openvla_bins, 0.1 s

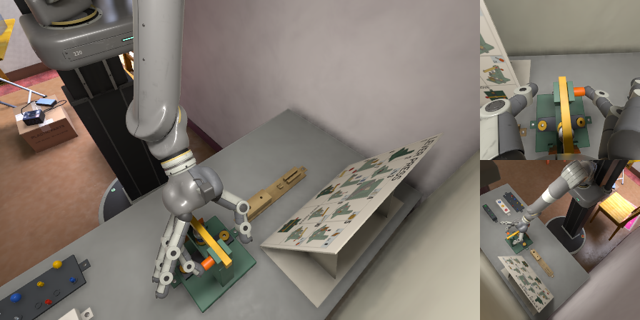R -37 176 499, 40 90 17, -82 44 -37, 87, tips 0 -54 176, 30 125 157, 0 56 178, -30 125 157. Camera 667, 0 -64 -76

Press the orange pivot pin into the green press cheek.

129 127 129 128 128 128 123 128 128 128 128 128 128 128 128 128 128 128 128
